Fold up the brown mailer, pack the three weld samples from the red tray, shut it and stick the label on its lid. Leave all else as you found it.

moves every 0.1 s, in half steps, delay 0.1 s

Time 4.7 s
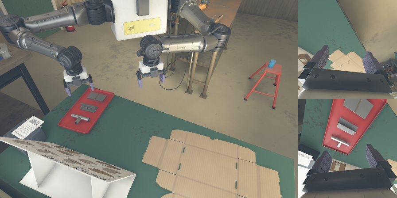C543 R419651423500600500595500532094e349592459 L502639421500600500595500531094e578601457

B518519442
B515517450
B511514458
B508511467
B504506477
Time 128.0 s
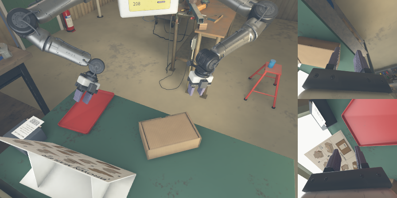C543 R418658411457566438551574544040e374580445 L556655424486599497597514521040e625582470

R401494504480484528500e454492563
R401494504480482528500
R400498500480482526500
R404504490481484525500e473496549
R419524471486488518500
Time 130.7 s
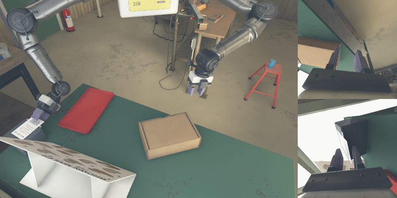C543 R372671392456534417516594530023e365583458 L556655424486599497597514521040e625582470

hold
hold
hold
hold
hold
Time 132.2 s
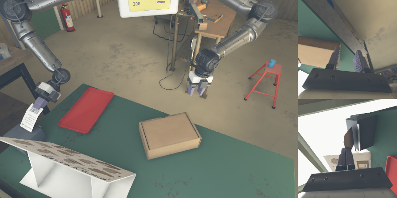C543 R376655399456535417516594531000e359574465 L556655424486599497597514521040e625582470

R580452521498488499500
R601476501498484499500
R613492489500482500500e529524447 L501500498
R615496485500482500500
R613498484500482500500
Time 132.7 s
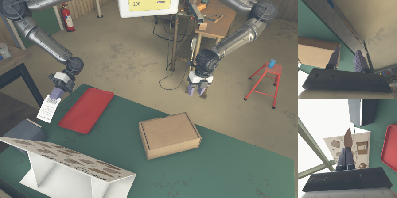C543 R399646402466535412512594532000e359572465 L556655424486599497597514521040e625582470

R612500486500482500500
R614500487500482500500e552534437
R615500485500482500500e555530436
R615498485498482499500e559530438
R612498486500482500500e561530443
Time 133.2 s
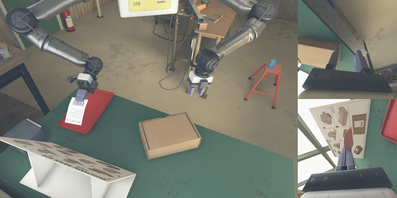C543 R429646399481535408507594534000e371581449 L556655423486599497597514521040e625582470

R612498486500482500500e564528446
R613498484500482500500e567526448
R615500485500482500500e573526450
R612498486500482500500e574522453
R613498489500482500500e577520456
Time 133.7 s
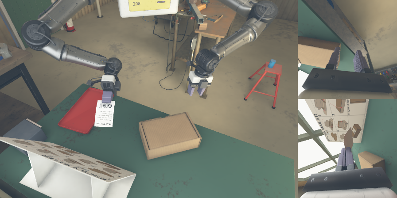C543 R459645395496534406501594534000e388588435 L556655423486599497597514521040e625582470

R611498488500482500500e577518461
R611500488500482500500e577514465
R612500486500482500500e578512468
R614498487500482500500e581510471
R613498489500482500500e580508475
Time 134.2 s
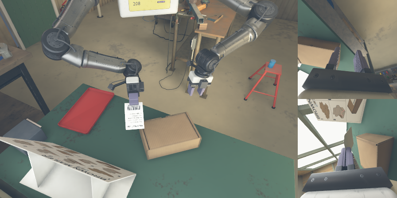C543 R489645392511534407496594534000e410593425 L556655423486599497597514521040e625582470

R614500487500480500500e580506479
R607508482500482500500e580508484
R583532467500488500500e570516494
R557554457501492498500e558524502
R526544468
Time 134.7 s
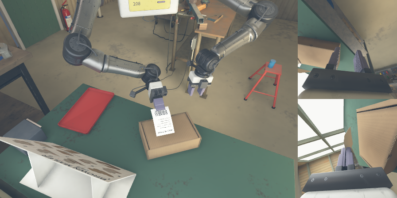C543 R516649387524534409491594533000e431595420 L556655423486599497597514521040e625582470

hold
R496504498
hold
R498504499
R499518502
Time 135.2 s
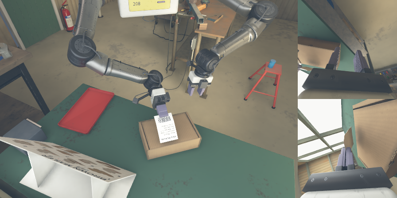C543 R518653384525534409491594533000e435598421 L556655423486599497597514521040e625582470

R501534503
R501536509
R498532514
R495530517
R495534517
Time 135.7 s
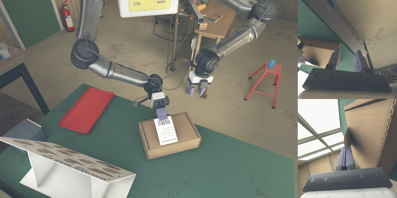C543 R517661386525534409491594533000e436602423 L556655423486599497597514521040e625582470

R496536514e507516509
R497534512500500500510
R498518506499500502509
R499502502
hold
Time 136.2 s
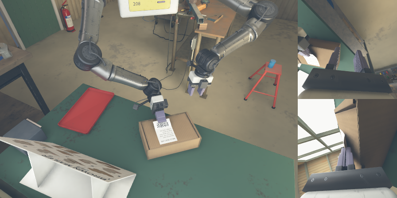C543 R517668389525534409491594533004e437607426 L556655423486599497597514521040e625582470

hold
hold
hold
hold
R491494531508500501491
R485488557516500502500
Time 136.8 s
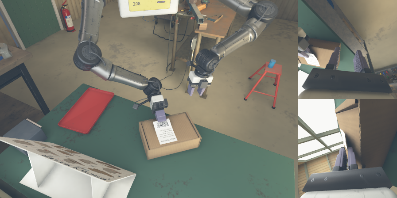C543 R517668389525534409491594533009e437606426 L556655423486599497597514521040e625582470

R488488545526500506500e478480491
R497490512531500509500e490468483
R504490491537500509500e494462478
R504492491539500510500
R501492492539500510500
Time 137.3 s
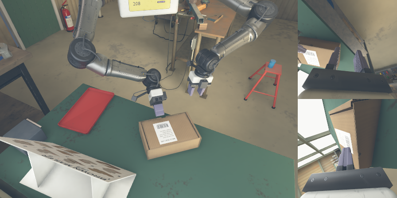C543 R515665396522556420485583554000e433601423 L556655423486599497597514521040e625582470

R501492492539500510500
R502492490537500509500
R503492493538500512500
R503496493539500510500
R504498491539500510500e516468487
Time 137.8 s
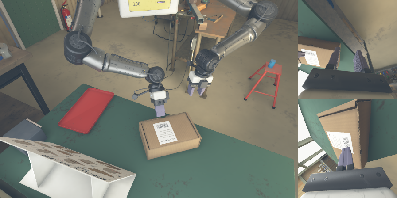C543 R515663394515582444478558579000e433592419 L556655423486599497597514521040e625583470

R502504490539500510500e522474490
R505508489537500509500
R504516486539500510500
R504518486539500510500
R504520484539500510500
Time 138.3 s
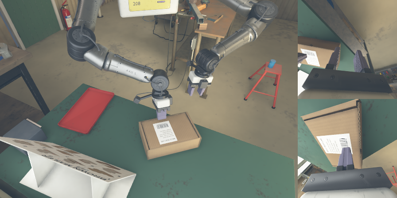C543 R516664391507597476474525593000e440587416 L556655423486599497597514521040e625582470

R504524486535500510500
R502532490521500507500
R501538498
R499528502502500501500
R500508500
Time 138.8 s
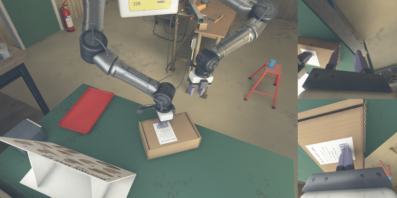C543 R517672388500600500473500596000e449592419 L556655423486599497597514521040e625582470

R499490497
R502474490
R509474463
R516490442
R514518456
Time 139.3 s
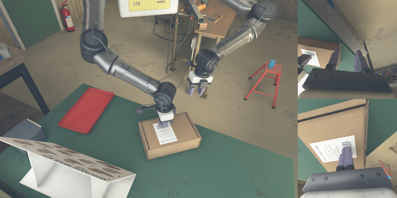C543 R518668384500600500473500596000e451590418 L556655424486599497597514521040e625582470

R507534483
R498530499
R497508501
R498492499e496488494
R500476489
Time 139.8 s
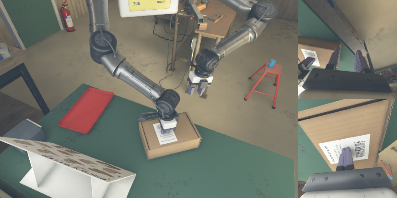C543 R520671378500600500473500596000e457593420 L556655423486599497597514521040e625582470

R507476462
R514492441
R515518459
R506534485
R500528500
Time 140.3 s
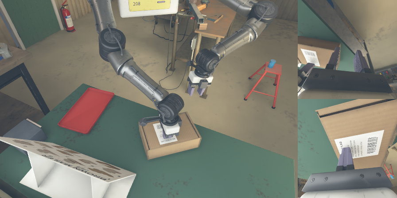C543 R522669370500600500473500596000e468592422 L556655423486599497597514521040e625582470

R498514499
hold
hold
R495476507498500499540
R494440515494500498540
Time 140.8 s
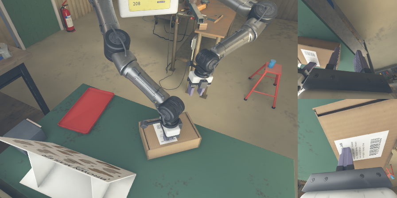C543 R522671370500600500473500596000e470593423 L556655423486599497597514521040e625582470

R490418530490500498540e402444459
R485422550488500497540e404440464
R485428563488500497540
R483426567487500495540
R482426564487500495535
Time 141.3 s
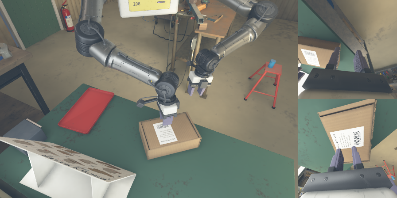C543 R519652381502600491473510596030e448581415 L556655423486599497597514521040e625582470

R482430560488500497500
R489452541492500499500
R497480518
hold
hold
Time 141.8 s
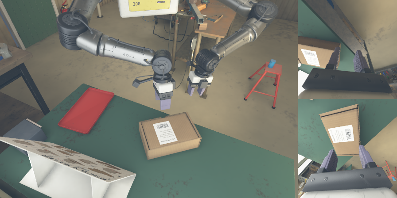C543 R516640390504598483474518595060e436573413 L556655423486599497597514521040e625582470

R499500502
hold
hold
hold
hold
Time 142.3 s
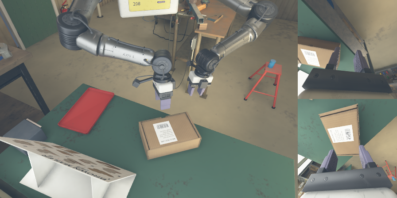C543 R516640391504598483474517595060e436573413 L556655423486599497597514521040e625582470

hold
hold
hold
hold
hold
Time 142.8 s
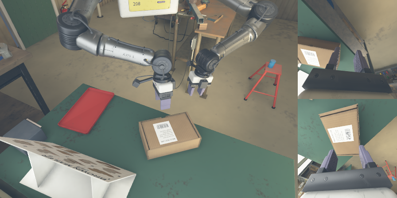C543 R516640391504598483474517595060e436573413 L556655423486599497597514521040e625582470

done
